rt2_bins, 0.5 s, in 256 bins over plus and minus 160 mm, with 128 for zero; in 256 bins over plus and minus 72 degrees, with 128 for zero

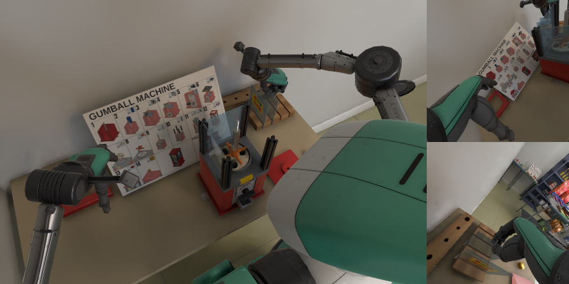R 596 -295 141, 0 -3 -100, -7 -100 3, 0, tips 15 39 124, 23 52 125, 6 52 126, -10 40 64, -21 39 58. L 431 300 316, 0 0 -100, -91 42 0, 96, tips 15 16 121, 21 -108 123, 4 -110 123, -13 -111 119, -28 -108 100. Base. Camera 58 255 925, 48 -29 -83, -50 -86 1

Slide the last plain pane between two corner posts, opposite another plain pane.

0 125 128 169 128 128 128 255 128 128 128 128 127 129 128 128 128 128 128 125 128 129 126 128 128 128 128 128 128 0 128 128 128 128 128 128 128 128 128 128 128 128 128 128 128 128 128 128
